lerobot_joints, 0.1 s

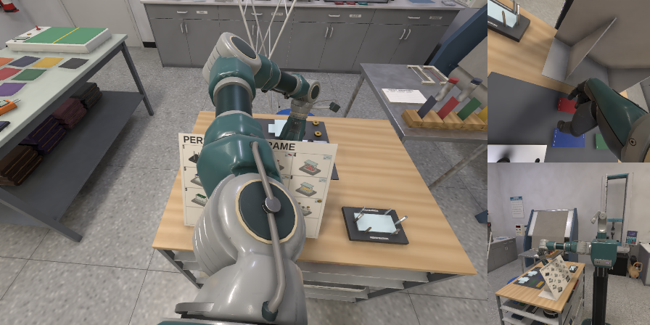R joints 112 78 103 70 55 85 -28, -91 -614 75, -6 -12 -99, 31 94 -13, 33, tips 15 14 124, 15 80 126, 6 44 74, -10 40 66, -21 39 59. Torso joints 724. Base. Head -86 50. Camera 55 -84 640, 5 -64 -77, -100 -7 0
{"j1.pos": 112.1, "j2.pos": 77.6, "j3.pos": 102.7, "j4.pos": 70.0, "j5.pos": 55.5, "j6.pos": 84.5, "j7.pos": -28.4, "grip.pos": 34, "thumb_x.pos": 14.8, "thumb_y.pos": 13.8, "thumb_z.pos": 124.4, "index_x.pos": 14.7, "index_y.pos": 80.0, "index_z.pos": 125.6, "middle_x.pos": 6.1, "middle_y.pos": 43.5, "middle_z.pos": 74.1, "ring_x.pos": -9.9, "ring_y.pos": 40.3, "ring_z.pos": 66.0, "little_x.pos": -21.3, "little_y.pos": 39.2, "little_z.pos": 59.3, "t1.pos": 723.5, "forward.pos": 0.0, "left.pos": 0.0, "turn_left.pos": 0.0, "pan.pos": -85.8, "tilt.pos": 50.1}

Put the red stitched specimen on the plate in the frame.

{"j1.pos": 111.6, "j2.pos": 74.0, "j3.pos": 106.7, "j4.pos": 70.7, "j5.pos": 48.8, "j6.pos": 84.4, "j7.pos": -30.4, "grip.pos": 35, "thumb_x.pos": 14.8, "thumb_y.pos": 13.7, "thumb_z.pos": 124.4, "index_x.pos": 14.7, "index_y.pos": 80.2, "index_z.pos": 125.6, "middle_x.pos": 6.1, "middle_y.pos": 43.9, "middle_z.pos": 74.5, "ring_x.pos": -9.7, "ring_y.pos": 40.3, "ring_z.pos": 66.2, "little_x.pos": -20.6, "little_y.pos": 39.3, "little_z.pos": 59.3, "t1.pos": 723.3, "forward.pos": -0.1, "left.pos": 0.0, "turn_left.pos": 0.0, "pan.pos": -85.7, "tilt.pos": 50.1}
